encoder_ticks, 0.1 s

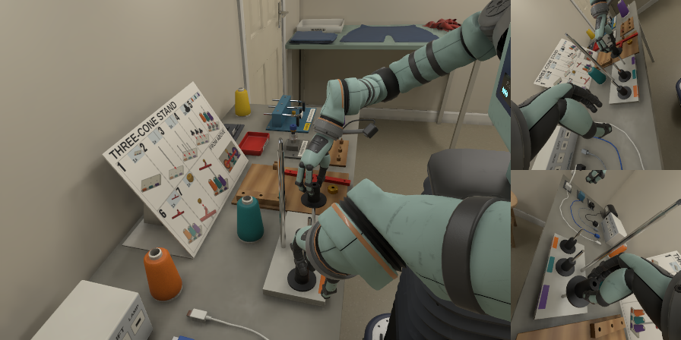R joints 49 30 -53 112 68 -83 44, 407 23 133, -1 2 -100, 56 83 1, 18, tips 12 23 105, 20 55 106, 5 54 105. L joints 60 108 -77 129 117 -33 -18, 358 321 202, -1 0 -100, -66 75 0, 32, tips 13 -17 105, 20 -62 106, 5 -62 105. Torso joints 301. Base. Camera 325 627 587, 28 -78 -55, -95 -29 -7
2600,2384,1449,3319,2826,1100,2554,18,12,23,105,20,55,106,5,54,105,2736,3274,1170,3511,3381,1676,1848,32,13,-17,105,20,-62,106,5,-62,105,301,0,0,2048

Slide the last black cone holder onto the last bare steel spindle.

2564,2369,1431,3285,2771,1150,2514,4,14,35,101,19,46,104,5,50,103,2736,3274,1170,3512,3381,1676,1848,32,13,-17,105,20,-63,105,5,-62,105,301,0,0,2048
